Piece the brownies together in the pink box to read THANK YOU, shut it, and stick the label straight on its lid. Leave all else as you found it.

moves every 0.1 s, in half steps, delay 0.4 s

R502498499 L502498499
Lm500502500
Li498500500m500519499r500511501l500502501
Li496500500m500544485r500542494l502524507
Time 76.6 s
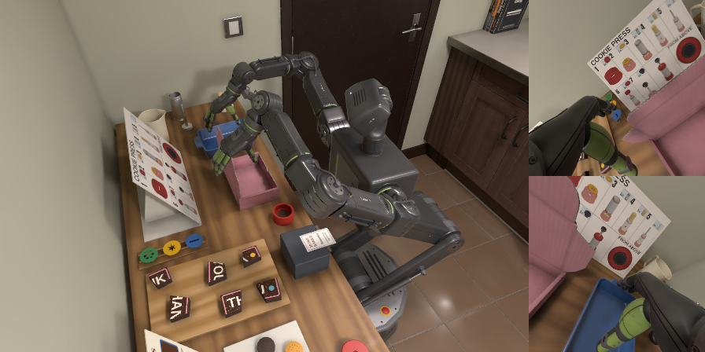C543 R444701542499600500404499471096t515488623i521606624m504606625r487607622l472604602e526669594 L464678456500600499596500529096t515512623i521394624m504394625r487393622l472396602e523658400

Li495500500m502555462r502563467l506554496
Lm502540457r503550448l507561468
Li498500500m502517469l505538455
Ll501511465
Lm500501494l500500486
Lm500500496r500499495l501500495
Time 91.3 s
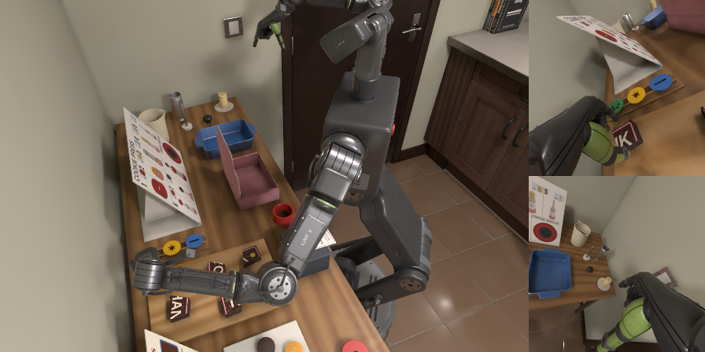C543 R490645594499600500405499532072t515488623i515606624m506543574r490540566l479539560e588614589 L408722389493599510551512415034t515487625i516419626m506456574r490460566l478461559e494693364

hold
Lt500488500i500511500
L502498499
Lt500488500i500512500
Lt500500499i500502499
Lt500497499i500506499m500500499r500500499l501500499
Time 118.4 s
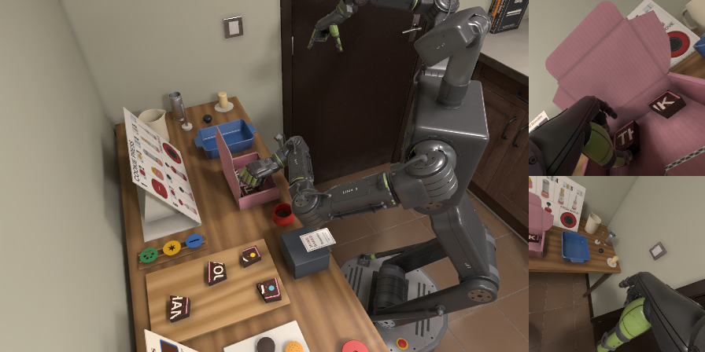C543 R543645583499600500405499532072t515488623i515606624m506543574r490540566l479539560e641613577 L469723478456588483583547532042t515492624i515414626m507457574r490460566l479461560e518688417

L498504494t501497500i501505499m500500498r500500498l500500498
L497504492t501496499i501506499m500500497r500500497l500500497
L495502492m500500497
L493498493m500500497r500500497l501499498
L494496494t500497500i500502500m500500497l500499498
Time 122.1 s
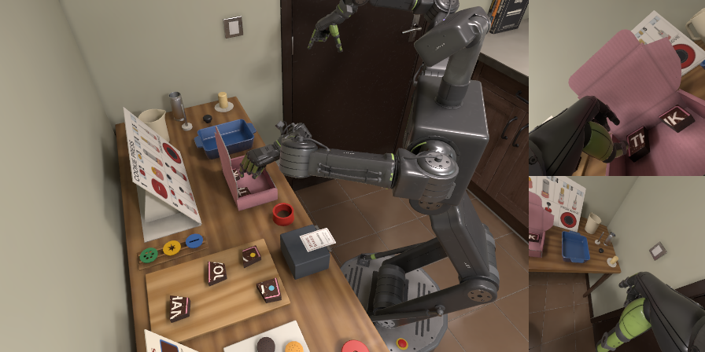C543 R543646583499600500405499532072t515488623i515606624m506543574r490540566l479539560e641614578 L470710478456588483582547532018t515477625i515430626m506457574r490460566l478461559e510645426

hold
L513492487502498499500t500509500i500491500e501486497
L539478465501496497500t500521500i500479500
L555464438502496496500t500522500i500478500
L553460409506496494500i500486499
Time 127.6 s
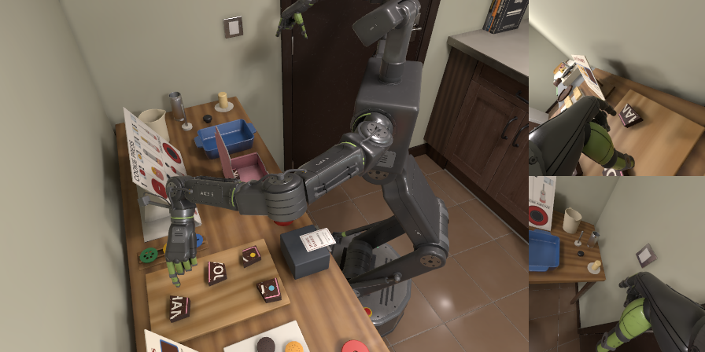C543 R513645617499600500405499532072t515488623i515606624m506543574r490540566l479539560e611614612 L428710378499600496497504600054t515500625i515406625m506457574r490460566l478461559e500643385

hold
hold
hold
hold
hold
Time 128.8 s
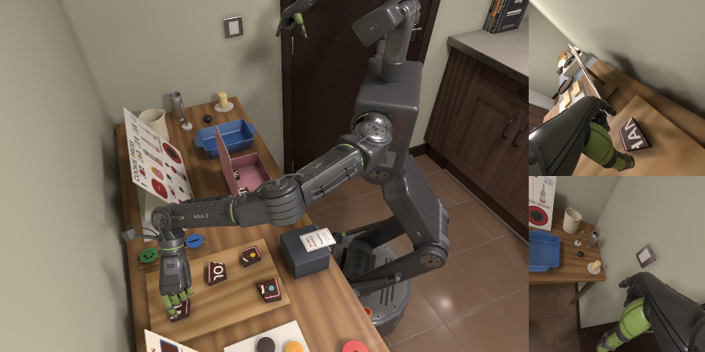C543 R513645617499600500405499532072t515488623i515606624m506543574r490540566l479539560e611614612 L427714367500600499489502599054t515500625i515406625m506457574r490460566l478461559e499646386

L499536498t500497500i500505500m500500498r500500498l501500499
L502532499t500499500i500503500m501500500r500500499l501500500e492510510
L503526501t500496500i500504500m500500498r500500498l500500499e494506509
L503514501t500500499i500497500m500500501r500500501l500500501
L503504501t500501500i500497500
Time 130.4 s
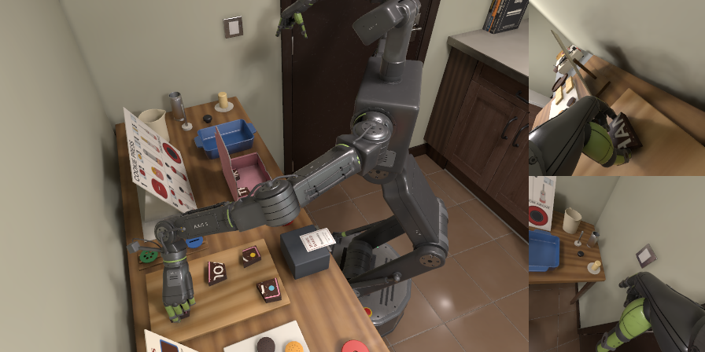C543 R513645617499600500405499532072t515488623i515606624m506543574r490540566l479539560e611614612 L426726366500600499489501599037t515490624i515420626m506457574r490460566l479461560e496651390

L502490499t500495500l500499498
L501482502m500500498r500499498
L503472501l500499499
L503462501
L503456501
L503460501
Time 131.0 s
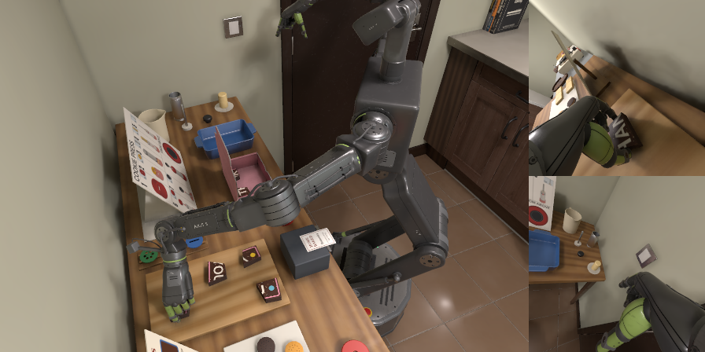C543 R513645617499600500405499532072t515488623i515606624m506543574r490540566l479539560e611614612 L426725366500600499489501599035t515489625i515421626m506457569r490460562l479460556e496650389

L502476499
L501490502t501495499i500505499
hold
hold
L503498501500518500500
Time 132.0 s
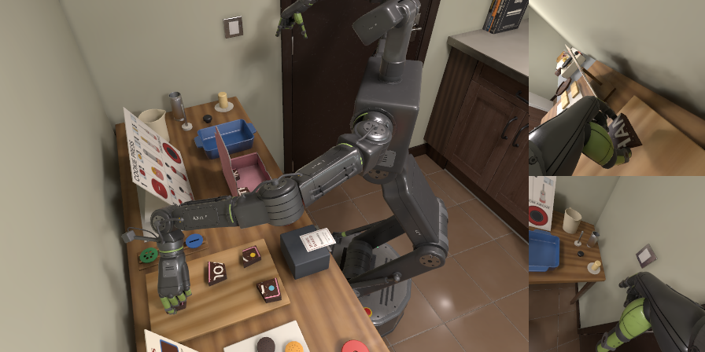C543 R513645617499600500405499532072t515488623i515606624m506543574r490540566l479539560e611614612 L426716366500600498499502600034t516488624i515422625m506457569r490459561l479460555e501646384

L504500502500564500500
L503498501501564502500
L500498500501564502500
L499500498500564500500
L499500498500566500500t499496500
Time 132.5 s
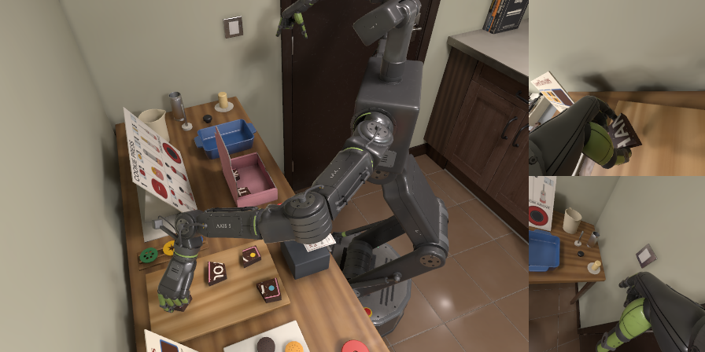C543 R513645617499600500405499532072t515488623i515606624m506543574r490540566l479539560e611614612 L428717367499600498555502584033t516488624i515422625m506457569r490459561l479460555e516647372

L498500497500566500500
L498498497500562500500
L496498498501558502500
L496498498501552502500
L497498499498548501500
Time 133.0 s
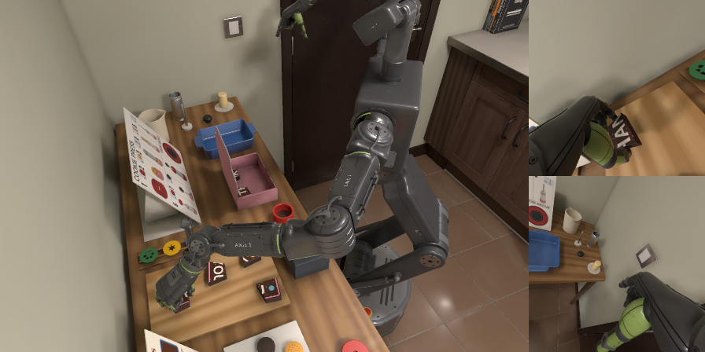C543 R513645617499600500405499532072t515488623i515606624m506543574r490540566l479539560e611614612 L428717367499600500593501536033t515488624i515422625m506457569r490459561l479460555e525650367

L500508500498532501500
L501522502
L502528503
L503528501
L503524501
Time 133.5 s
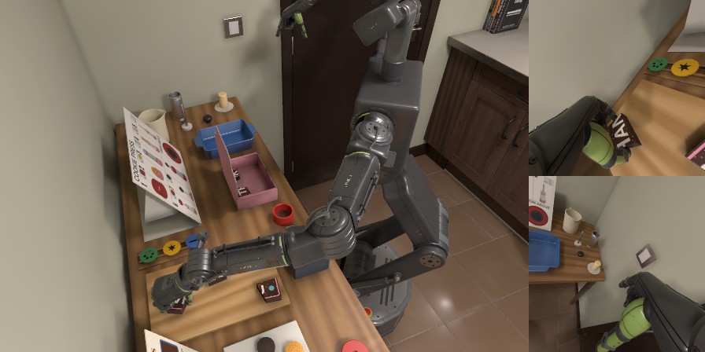C543 R513645617499600500405499532072t515488623i515606624m506543574r490540566l479539560e611614612 L426718366499600500599501488033t515488624i515422625m506457569r490459561l479460555e522650368

L502514503
L501506502
L503502501
L503498501500502500500
hold
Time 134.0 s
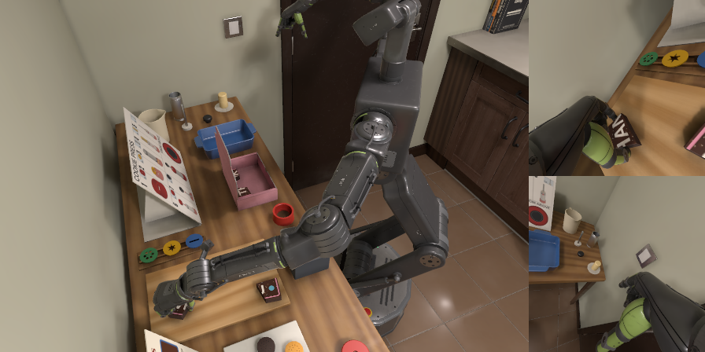C543 R513645617499600500405499532072t515488623i515606624m506543574r490540566l479539560e611614612 L426726366499600500599501486033t515487624i515422625m506457569r490459561l479460555e520651370

hold
L503498501t501496500
Lt500498500i500502500
Lt500501500i500499500
Lt500503500i500497500
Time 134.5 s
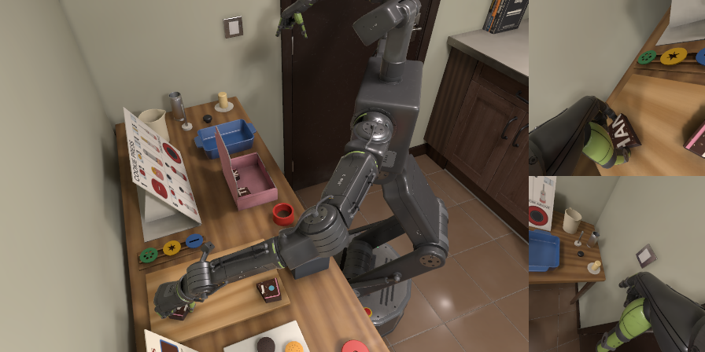C543 R513645617499600500405499532072t515488623i515606624m506543574r490540566l479539560e611614612 L426727366499600500599501485033t515487624i515422625m506457569r490459561l479460555e520651370

Lt500505500i500495500
Lt500508500i500490500m500500502r500500502l500500501
Lt500506500i500492500m500500504r500501503l500500502
Lt500503500m500500504
Lm500500503r500500502l500500502
Lr500500502
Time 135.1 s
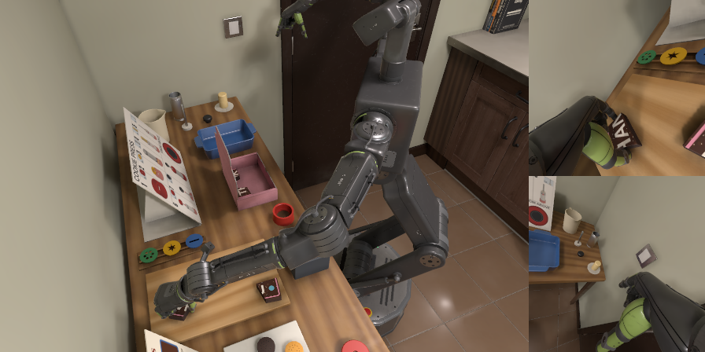C543 R513645617499600500405499532072t515488623i515606624m506543574r490540566l479539560e611614612 L426727366499600500599501485041t515493624i515416625m506457569r490459561l479460555e520651370

Lm500500501
Ll500501501
hold
L503492501
L503484501l501500501
L503470501r500500501
L503458501
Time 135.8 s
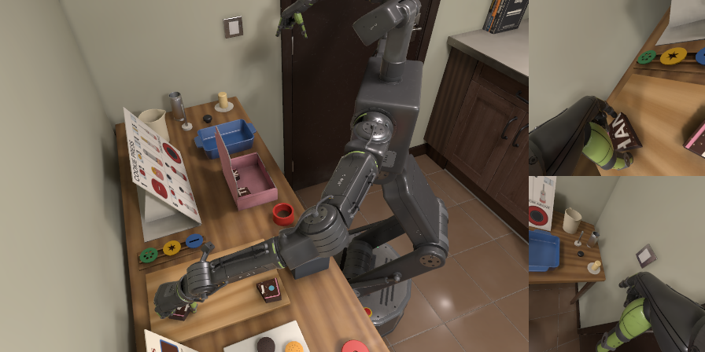C543 R513645617499600500405499532072t515488623i515606624m506543574r490540566l479539560e611614612 L426727366499600500599501485047t515496624i515411625m506457574r491460565l478460559e520651370

L501454502
L501458502
L503470501
hold
hold
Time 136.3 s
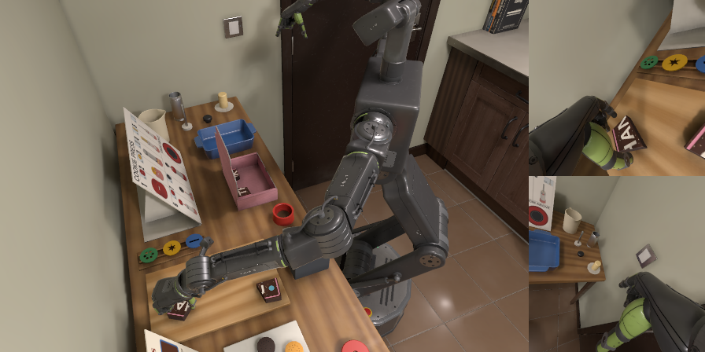C543 R513645617499600500405499532072t515488623i515606624m506543574r490540566l479539560e611614612 L426719366498600500599502485047t515496624i515411625m506457574r491460566l479460560e522650369

hold
hold
L496460500500488500500i500499500
L490422499501474502500
L489408498499460503500
L491414497499448503500
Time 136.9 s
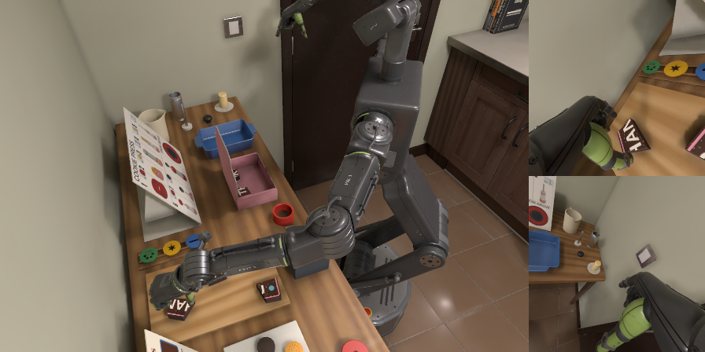C543 R513645617499600500405499532072t515488623i515606624m506543574r490540566l479539560e611614612 L426715366499600500599502485047t515496624i515411625m506457574r491460566l479460560e523650368

L492434498499442503500
L494458499499440503500
L497480499498440504500
L502496499498440504500
L503508501497440502500e475488516
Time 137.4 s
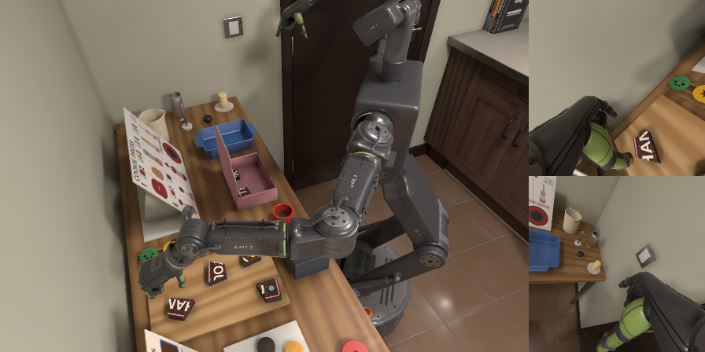C543 R513645617499600500405499532072t515488623i515606624m506543574r490540566l479539560e611614612 L423695365496600499597504525047t515496624i515410625m506457574r491460566l479460560e524648368

L506518501497440502500e464484521
L507530503498440504500
L509540503498440501500
L510552505497440499500
L510562505497442502500
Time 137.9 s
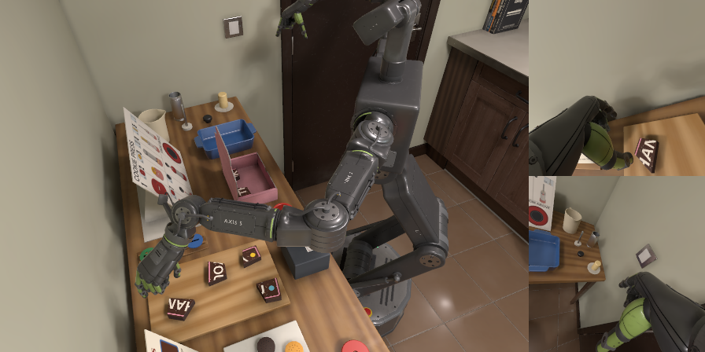C543 R513645617499600500405499532072t515488623i515606624m506543574r490540566l479539560e611614612 L423695365495600494568508573047t515496624i515410625m506457574r491460566l479460560e518646371

L512564504497452502500
L512556504498462501500
L510532501500478500500
L506508501
hold
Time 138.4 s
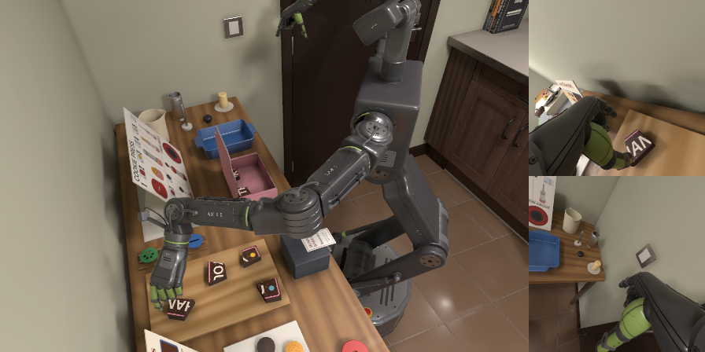C543 R513645617499600500405499532072t515488623i515606624m506543574r490540566l479539560e611614612 L425708366497599490525511596047t515496624i515410625m506457574r491460566l479460560e508646378

hold
L500514500500502500500t500498500i500502500e494500506
L499530498t500494500i500506500m500500499r499500498l500500499e491504508
L500536500500502500500t500499500i500501500m500500501r499500500l500501500e491508508
L502536499t500495500i500505500m500500499r500500499l500500499
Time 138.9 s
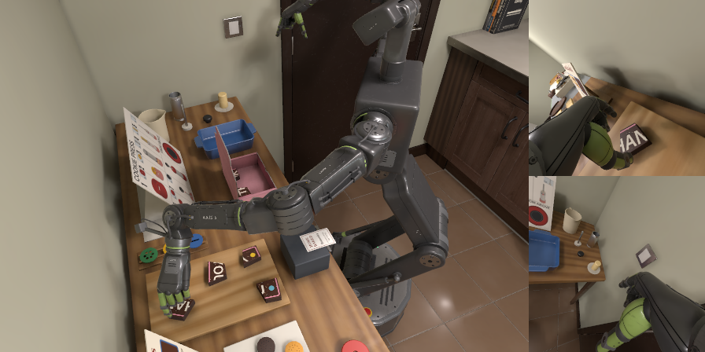C543 R513645617499600500405499532072t515488623i515606624m506543574r490540566l479539560e611614612 L426715366498599489511511599047t515496624i515410625m506457574r491460566l479460560e503648382

L502532499t500501500i500499500m500500501r500500501l500500501
L503526501
L501514502i500498500
hold
hold
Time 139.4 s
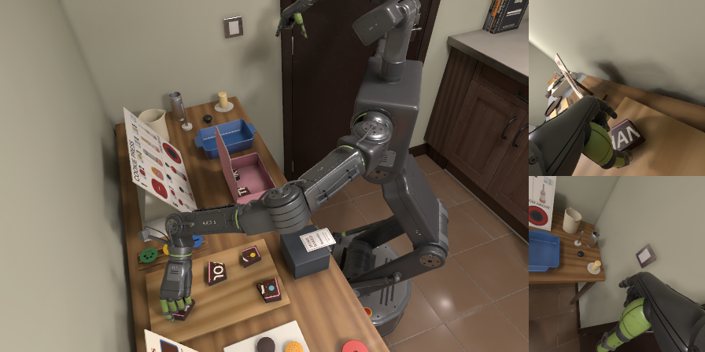C543 R513645617499600500405499532072t515488623i515606624m506543574r490540566l479539560e611614612 L426724366499599489513511599040t515491624i515415625m506457573r490460566l479461559e501650384

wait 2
Lt500494500i500506500
Lt500488500i500513500
Lt500488500i500512500
Lt500490500i500512500
Lt501500500i500502500r500500499l500500499
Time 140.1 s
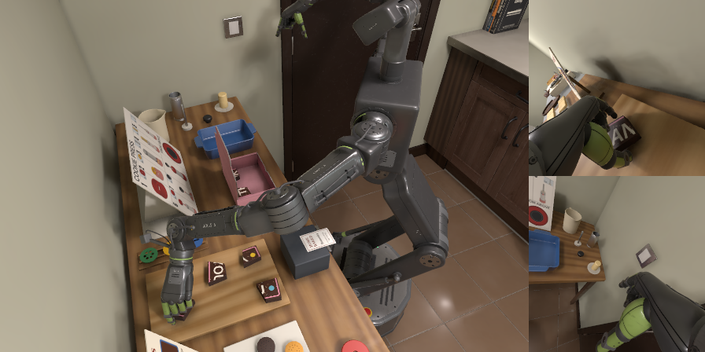C543 R513645617499600500405499532072t515488623i515606624m506543574r490540566l479539560e611614612 L426726366499599489513511599041t515492624i515415625m506457574r490460566l479461560e500651385

Lt501499499i501504499m500500497r500500497l500500498
Li501503499l500500497
Lt500494499i501505499m500500497r500500497
L503496501m500500497r500499497l501500498
L503490501i500504500l501499498
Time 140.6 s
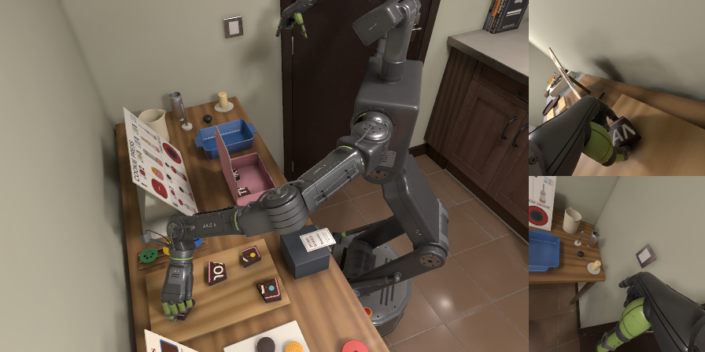C543 R513645617499600500405499532072t515488623i515606624m506543574r490540566l479539560e611614612 L426726366499599489513511599031t515486624i515423626m506457574r490460565l478461559e500651385

L503482501m500499498r500499498
L502470499
L502462499
L503458501
L503460501
L503474501
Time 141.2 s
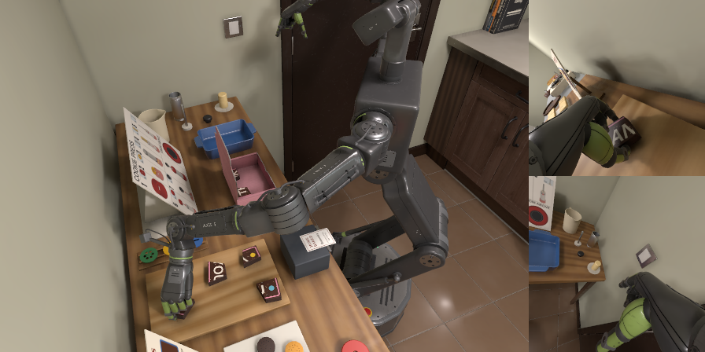C543 R513645617499600500405499532072t515488623i515606624m506543574r490540566l479539560e611614612 L426724366499599489513511599030t515485624i515424625m506456569r490459561l479460555e501650384

hold
hold
hold
L503480501i501505499m500500499
L503462501
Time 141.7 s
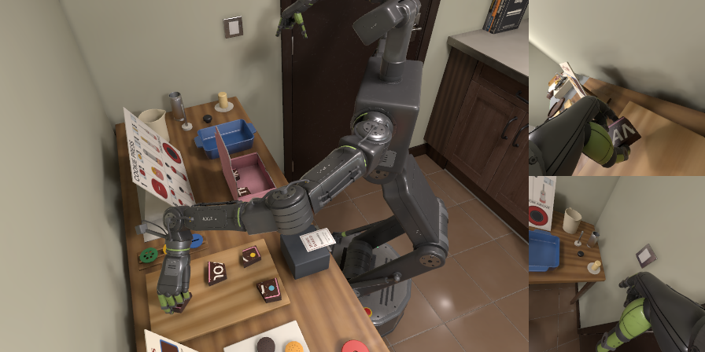C543 R513645617499600500405499532072t515488623i515606624m506543574r490540566l479539560e611614612 L426716366499599489513511599029t515484624i515424625m506456569r490459561l479460555e503648382

L503456501
L503460501
L502476499
L502492499
hold
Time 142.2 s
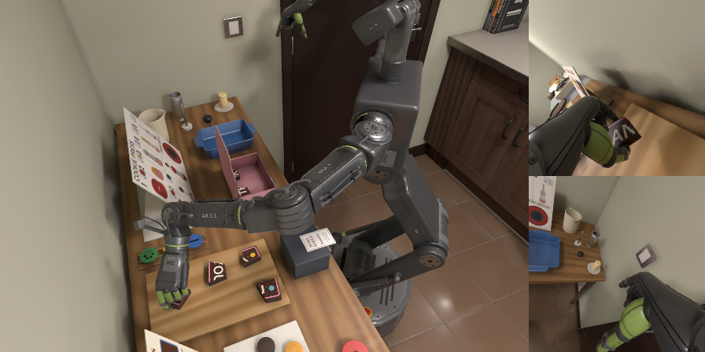C543 R513645617499600500405499532072t515488623i515606624m506543574r490540566l479539560e611614612 L426710366498599489513511599029t515484624i516425625m506456568r490459561l479460555e504646381

hold
L503496501 B500500501
B499497509
B496492525
B494487542
B492482554
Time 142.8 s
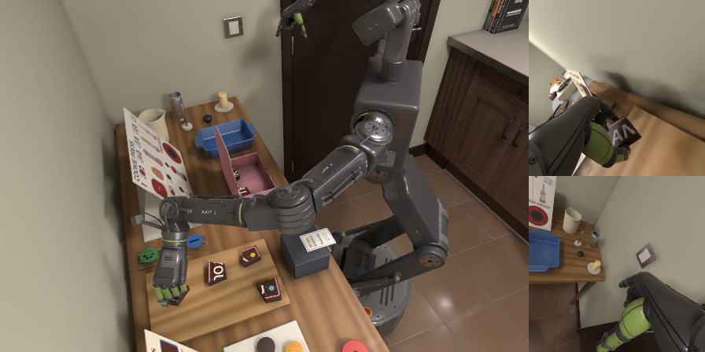C543 R513645617499600500405499532072t515488623i515606624m506543574r490540566l479539560e611614612 L426707365499599489513511599029t515484624i516426625m506456568r490459561l479460555e504646381

B491479562
B490479565
B491480563
B492482555
B494487542
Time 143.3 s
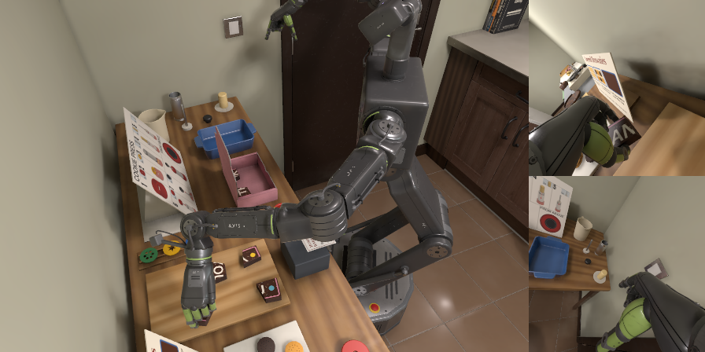C543 R498645610499600500401499516072t515488623i515606624m506543574r490540566l479539560e596614621 L454707347500599489496511599028t515484624i516426625m506456568r490459561l479460555e529646375

B496492526
B499497510
hold
hold
hold
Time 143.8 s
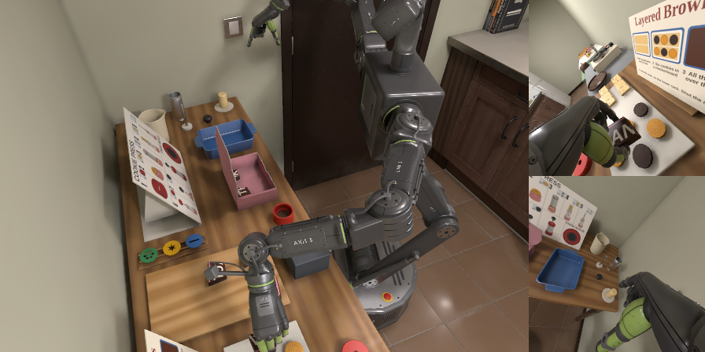C543 R483645600499600500400499497072t515488623i515606624m506543574r490540566l479539560e577614628 L489707333502599489478511597028t515484624i516426625m506456568r490459561l479460555e556646374

hold
hold
hold
hold
hold
